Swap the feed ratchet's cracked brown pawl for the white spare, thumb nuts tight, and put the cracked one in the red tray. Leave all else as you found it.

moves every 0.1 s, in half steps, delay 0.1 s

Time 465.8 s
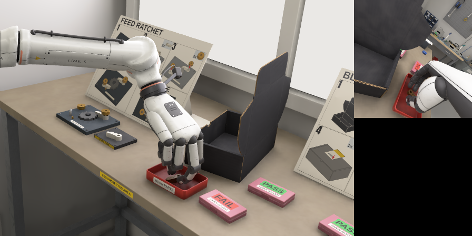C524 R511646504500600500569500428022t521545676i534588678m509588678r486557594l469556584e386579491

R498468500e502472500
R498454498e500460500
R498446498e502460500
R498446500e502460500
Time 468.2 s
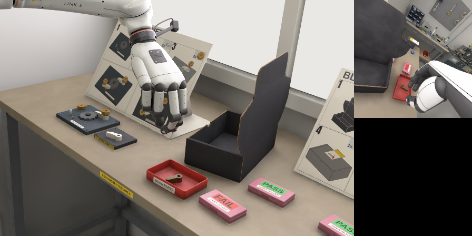C524 R498620519501600501550500413022t521545676i534588678m509588678r486557594l470555585e383549499

R414524592500544504500
R413524590500544504500
R417524583500542502500
R423524579502538502500
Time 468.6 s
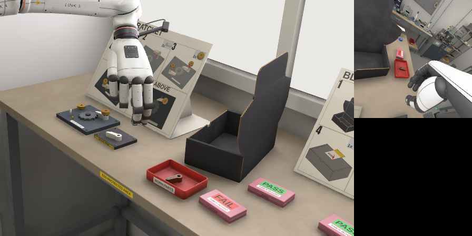C524 R481625538501600500520499402022t521545676i534588678m509588678r486557594l470555585e383558512

R434528566502532504500
R445534554500526504500
R468542530500516504500
R485546511
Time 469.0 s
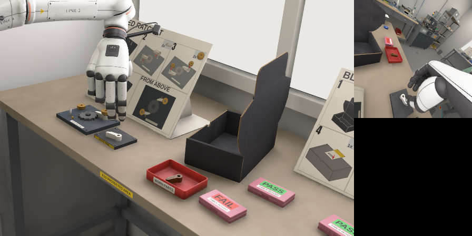C524 R468630553501600500495500400022t521545676i534588678m509588678r486557594l470555585e383570521

R494538498502502502500
R496526498
R498512498
hold
